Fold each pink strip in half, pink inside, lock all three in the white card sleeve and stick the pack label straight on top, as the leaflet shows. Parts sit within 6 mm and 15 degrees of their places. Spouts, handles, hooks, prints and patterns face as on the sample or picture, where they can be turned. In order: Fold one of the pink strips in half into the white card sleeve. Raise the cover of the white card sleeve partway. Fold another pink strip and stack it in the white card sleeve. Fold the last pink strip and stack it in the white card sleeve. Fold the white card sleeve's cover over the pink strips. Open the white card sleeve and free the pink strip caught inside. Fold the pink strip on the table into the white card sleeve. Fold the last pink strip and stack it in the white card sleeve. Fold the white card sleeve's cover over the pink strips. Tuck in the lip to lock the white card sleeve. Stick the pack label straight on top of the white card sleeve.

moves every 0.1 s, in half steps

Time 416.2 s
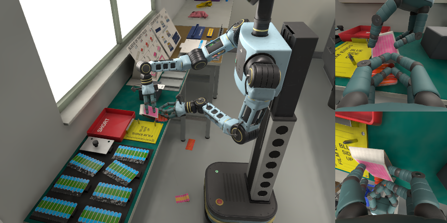C537 R471706538513597477504522597043t520439633i519499622m481495621r481438631e536656576 L485711532404525514515500599000t519506630i519493630m481494630r481507630e576686459

hold
hold
hold
Rt497495496
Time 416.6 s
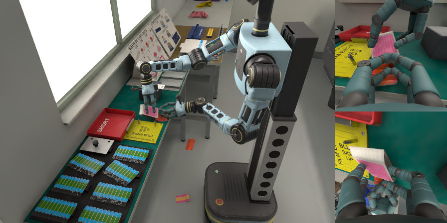C537 R471706538513597477504522597043t520440633i519498622m481495621r481438631e536656576 L485711532404525514515500599000t519506630i519493630m481494630r481507630e576686459

Rt496493494
Rt495492493
hold
Rt500501501
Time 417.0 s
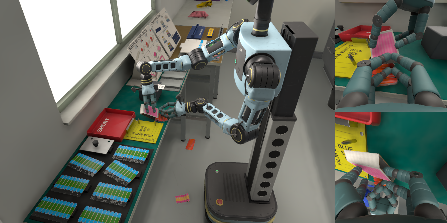C537 R471706539513597478505521598044t515432626i519492617m481495621r481438631e536656576 L485711532404525514515500599000t519506630i519493630m481494630r481507630e576686459

Rt504506506
hold
Rt504507505
Rt505511505
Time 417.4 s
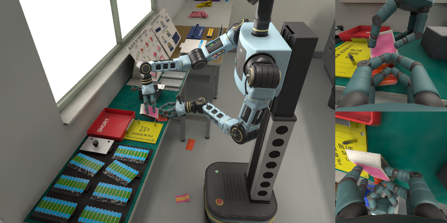C537 R471706538513597478505522598043t517433630i519492618m481495621r481438631e536656576 L485711533404525514515500599000t519506630i519493630m481494630r481507630e576686459

Rt506514504
Rt506516504
Rt504517503
Rt502516501
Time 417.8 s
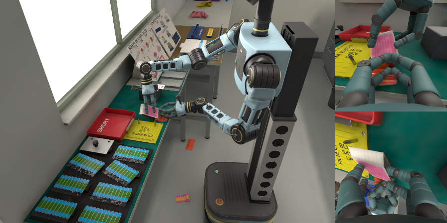C537 R471706538513597478504522597041t521437632i519495619m481495621r481438631e536656576 L485711532404525514515500599000t519506630i519493630m481494630r481507629e576686459

hold
hold
hold
hold
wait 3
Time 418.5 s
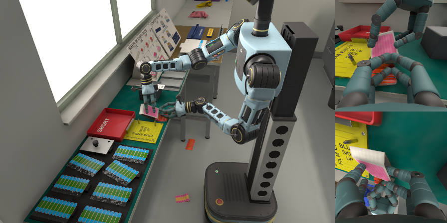C537 R471706538513597478504522597039t521441631i519495619m481495621r481438631e536656576 L485711532404525514515500599000t519506630i519493630m481494630r481507629e576686459

hold
hold
hold
hold
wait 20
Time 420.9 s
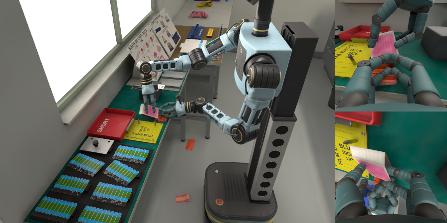C537 R471706538513597478505522597039t521441631i519495620m481495621r481438631e536656576 L485711532404525514515500599000t519506630i519493630m481494630r481507629e576686459

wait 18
Lm500502499
hold
hold
hold
hold
hold
hold
hold
hold
hold
hold
hold
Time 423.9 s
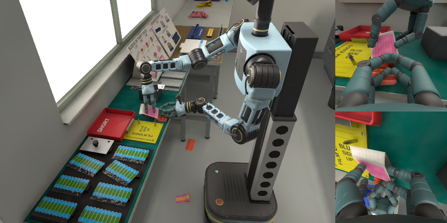C537 R471706538513597478505522597039t521441631i519496620m481495621r481438631e536656576 L485711533404525514515500599000t519506630i519493630m481494630r481507629e576686459

hold
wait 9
R499500502508490500500
R497500503513478504500
R496502505518468510500
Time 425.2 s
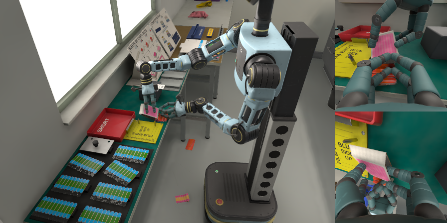C537 R471706538513597480500520598038t522441630i519496620m481495621r481438631e535655576 L485711533404525514515500599000t519506630i519493630m481494630r481507629e576686459

R496504505516466515500
R498506508511470524500e513518527
R498508508505476533500
R500510506499480539500
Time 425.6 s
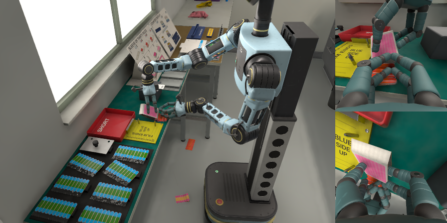C537 R470706539503599487481514597037t523442630i519495619m481495621r481438631e537657579 L485711533404525514515500599000t519506630i519493630m481494629r481507629e576686459

R500512506496482541500
R501512504494484542500
R499512504494486542500
R500510500491496537500
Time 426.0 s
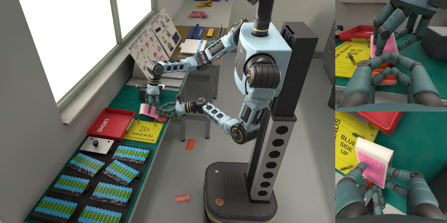C537 R469707540484597482470512595035t523442631i519493618m481495621r481438631e545665588 L485711533404525514515500599000t519506630i519493630m481494629r481507629e576686459

R501510496489510530500
R502510492485522523500
R501510490482532518500
R500510487483534514500
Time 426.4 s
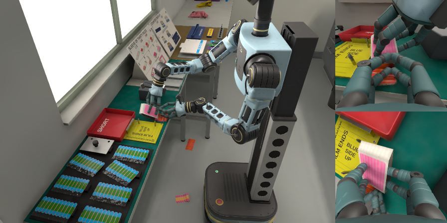C537 R469708539466591476473515595034t521443631i519494618m481495621r481438631e552671592 L485711533404525514515500599000t519506630i519493630m481493630r481507629e576686459

R500508487484532510500
R499508489490522505500
hold
R500504494 Lm500503499
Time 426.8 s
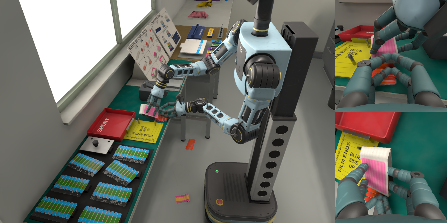C537 R469709538457586473487524596033t521445631i519494618m481495621r481438631e556674592 L485711533404525514515500599000t519506630i519493630m481493630r481506629e576686459

hold
hold
R501504498t496495500
R500504500t494496500i500494495
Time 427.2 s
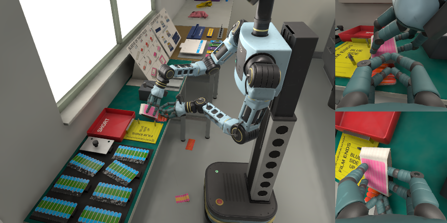C537 R469708538457586473488524596034t520443631i519493618m481495621r481438631e557674592 L485711533404525514515500599000t519506630i519493630m481493630r481506629e576686459

Rt494497501
Rt494499501
Rt497500502i500496497
Rt500500501
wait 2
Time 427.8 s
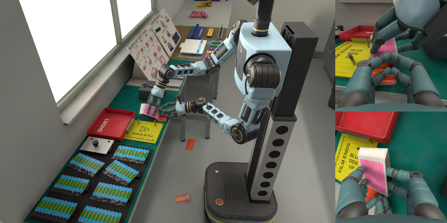C537 R469709538457586473488524596038t515438632i519492616m481495621r481437631e557674592 L485711533404525514515500599000t519506630i519493630m481493630r481506629e576686459

hold
Rt505499499i500506505
Rt506498498i500508505
Rt506498497i500508505
Rt504498498i500508505
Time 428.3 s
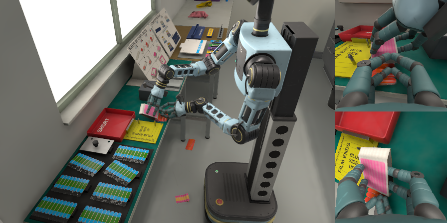C537 R469709538457586474488523597042t520436630i519495618m481495621r481437631e557674592 L485711533404525514515500599000t519506630i519493630m481493630r481507629e576686459

Rt499500500i500508505
Rt498501501i500508505
Rt497501502i500508505r500499501
Rm500499500r500500501
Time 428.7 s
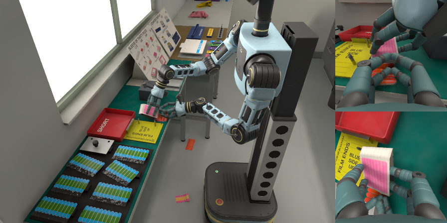C537 R469709538457587474488523597046t520436630i519498620m481496622r481437631e557674591 L485711533404525514515500599000t519506630i519493630m481493630r481507629e576686459

Ri500505504r500501501
R500500500i500503503m500497499
Ri500501502
Ri500499502m500496498r500502500
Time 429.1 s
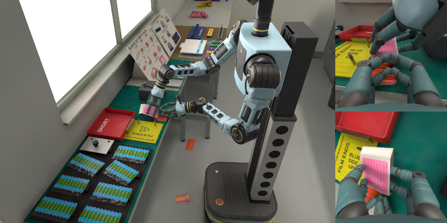C537 R469709538457587474488523597046t519436631i519499621m481496622r481437631e557674592 L485711533404525514515500599000t519506630i519493630m481493630r481507629e576686459

Ri500499501m500495497r500500499
hold
hold
Ri500504503m500501500r500501501
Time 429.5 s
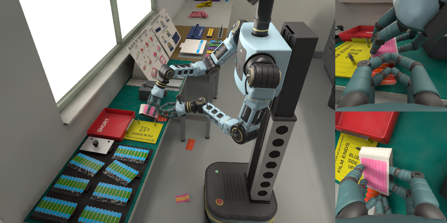C537 R469709538457587474488523597045t519436631i519497621m481494622r481436630e557674592 L485711533404525514515500599000t519506630i519493630m481493630r481507629e576686459

Ri500505504m500502500r500502502
R499498496502500501500i500506504m500503499r500504502
R499496498504500499500i500507504m500503499r500504502
R499494498i500508504m500501499r500504501
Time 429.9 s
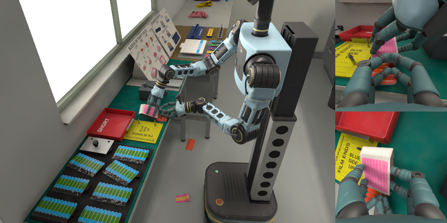C537 R469708538457587475488522597047t519436631i519499623m481498622r481437632e556674591 L485711533404525514515500599000t519506630i519493630m481493630r481507629e576686459

R499492498506500500500m500498498 Lm500503499
R497492497506500500500
R496490499506500500500
R496490499506502500500i500499501m500494498r500497498
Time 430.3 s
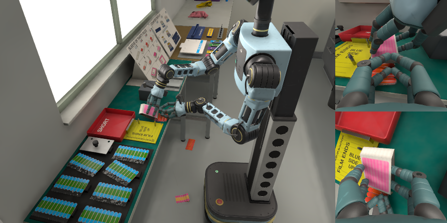C537 R469708537457587477488520597049t519436631i519501623m481500623r481439632e555673591 L485711533404525514515500599000t519506630i519493630m481494630r481507629e576686459

R496488499506502500500i500496501m500495499r500495498
R496488499i500496500m500494498r500494497
R497488497504500499500t500501500i500497500m500493496r500498499
R497488497504500499500i500500502m500492495r500501501
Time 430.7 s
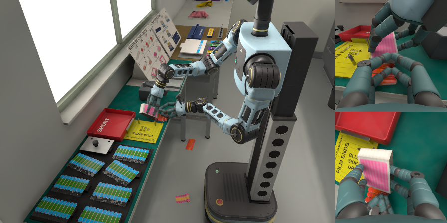C537 R469706538457588480489517598046t519436631i519498624m481500625r481434630e554673590 L485710533404525514515500599000t519506630i519493630m481493630r481507629e576686459

R497488497506500500500t500503500i500502502
R497488497
hold
hold
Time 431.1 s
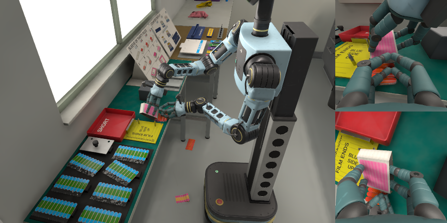C537 R469706537457589482488514598045t519437630i519498624m481500625r481436631e554672590 L485710533404525514515500599000t519506630i519493630m481493630r481507629e576686459

Lr500498499
Lm500504499
hold
hold
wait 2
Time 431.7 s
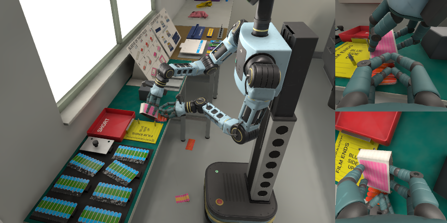C537 R469705537457589482488514598045t519437631i519498624m481500625r481436631e554672590 L485710533404525514515500599000t519506630i519493630m481494630r481507629e576686459

hold
hold
hold
Lr500497499
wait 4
Lm500504499
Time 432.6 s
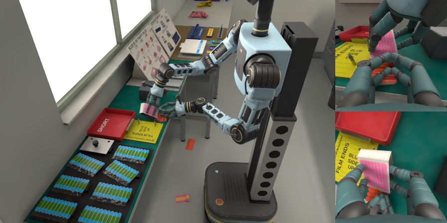C537 R469705537457589482488514598045t519437631i519498624m481500625r481436631e554672590 L485710533404525514515500599000t519506630i519493630m481494630r481507630e576686459

hold
hold
hold
Lt500498499r500497499
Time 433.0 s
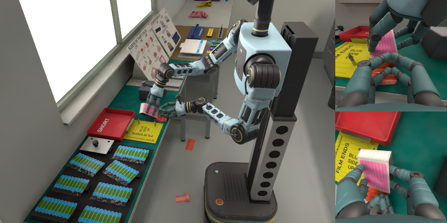C537 R469705537457589482488514598045t519437631i519498624m481500625r481436631e553672590 L485710533404525514515500599000t519506630i519493630m481494630r481507630e576686459

hold
hold
hold
hold
hold
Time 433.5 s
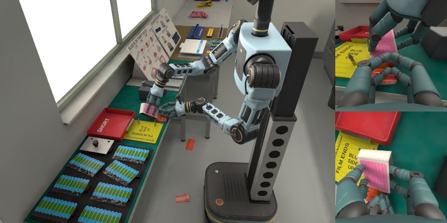C537 R469705537457589482488514598045t519437631i519498624m481500625r481436631e553672590 L485710533404525514515500599000t519506630i519493630m481494630r481507630e576686459

hold
hold
hold
hold
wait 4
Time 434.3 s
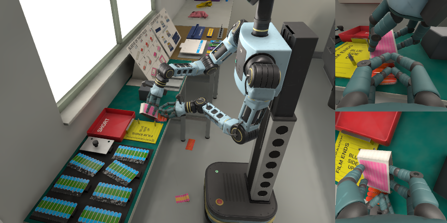C537 R469705537457589482488514598044t519437631i519498624m481500625r481436631e553672590 L485710533404525514515500599000t519506630i519493630m481494630r481507630e576686459

hold
hold
hold
hold
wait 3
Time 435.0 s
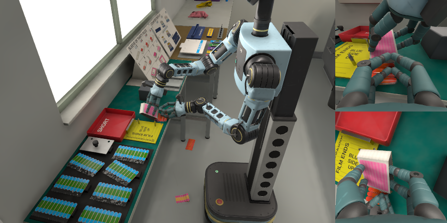C537 R469705537457589482488514598044t519437631i519498624m481500625r481436631e553672590 L485710533404525514515500599000t519506630i519493630m481494630r481507630e576686459

R497494497502500499500
R497492495507500498500e485488495
R498488493511502497500
R498488493513502498500
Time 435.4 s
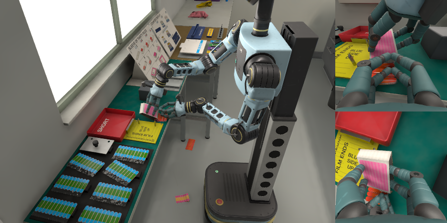C537 R469705537458589485488511599045t519437631i519498624m481500625r481436631e552671589 L485710533404525514515500599000t519506630i519493630m481494630r481507630e576686459

R499486491513502498500t500500501i500508504m500495496
R499488491513502500500i500509504m500493495
R499486491513502500500t500501502i500509504m500491495
R497488491513500498500t500500502i500509504m500491495
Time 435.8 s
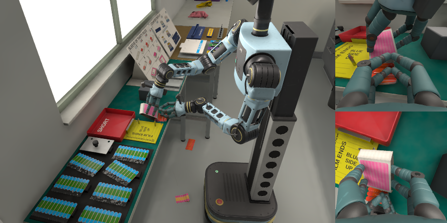C537 R469704536458590491489505599049t519437631i519502626m481503627r481436631e550670588 L485710533404525514515500599000t519506630i519493630m481494630r481507630e575686459

R497488491513500498500t500500501i500509504 Lr500496499
R497488491513502498500
R499488491513502498500 Lt500499499
R499488491513502498500
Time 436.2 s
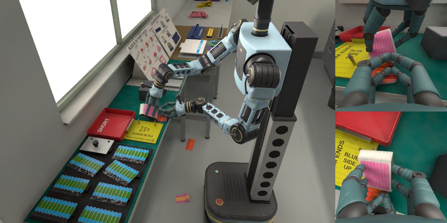C537 R468703536459591497488498599056t518436632i519508629m481505629r481436631e548668585 L485710533404525514515500599000t519506630i519493630m481494630r481507630e576686459

Rt501500499i500497499
Rt501496497 Li500503499
Rt502496496 Lr500497499
Rt502496496 Lt500498500
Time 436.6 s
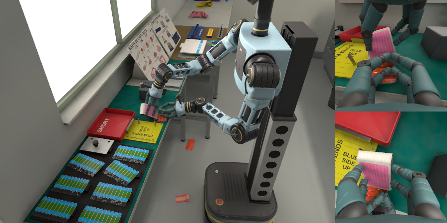C537 R468702535460591501488494599057t519433630i519506628m481505628r481436631e547668584 L485711533404525514515500599000t519506630i519493630m481493630r481506630e576686459

Rt501501499
Rt500506502i500498500m500490495
Lt500498499
R499500496498500501500
